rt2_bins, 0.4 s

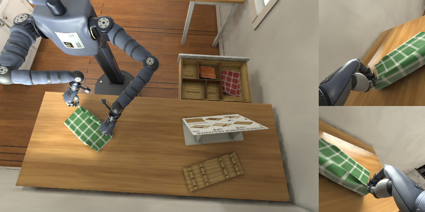R 447 -31 244, 17 -13 -98, 79 -58 21, 0, tips 15 38 125, 20 52 126, 4 51 125, -13 47 122, -28 49 109. L 616 209 244, 17 -13 -98, -78 58 -22, 0, tips 14 -39 125, 22 -51 126, 4 -51 126, -12 -47 122, -28 -49 109. Base. Camera 746 539 1202, -30 0 -95, -3 100 1

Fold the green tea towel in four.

0 113 139 97 137 139 128 255 128 128 128 128 128 128 128 128 128 128 128 128 128 128 128 114 139 98 136 139 128 255 128 128 128 128 128 128 128 128 128 128 128 128 128 128 128 128 128 128
